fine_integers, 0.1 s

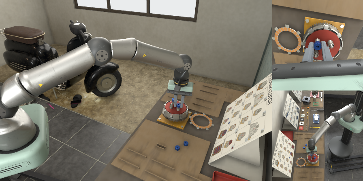R 746 -11 884, 0 0 -100, -80 60 0, 19. Base. Camera 289 -692 1506, 28 78 -56, 94 -35 -3
74613,-1093,88373,-14110,28031,-24,1873,0,0,0

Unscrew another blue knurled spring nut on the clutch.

74547,-1173,88368,-20678,23603,-10,0,5,-3,-3
